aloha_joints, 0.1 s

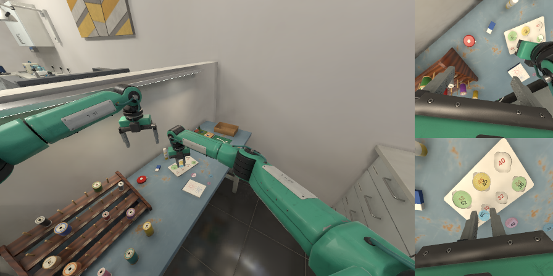R joints 74 3 -74 49 -112 91 -137, 747 -15 47, 0 0 -100, 1 -100 0, 23. L joints 98 25 -87 73 -85 98 -131, 697 136 262, 0 0 -100, 0 -100 0, 110. Torso joints 603. Camera 144 -20 614, 81 -20 -55, -24 -97 0
[1.716, 0.432, -1.518, 1.281, -1.479, 1.715, -2.282, 1.00, 1.300, 0.057, -1.288, 0.848, -1.955, 1.580, -2.399, 0.21, 0.603]

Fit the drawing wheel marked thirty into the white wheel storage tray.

[1.716, 0.432, -1.518, 1.281, -1.479, 1.715, -2.282, 1.00, 1.282, 0.068, -1.295, 0.856, -1.960, 1.564, -2.399, 0.19, 0.603]
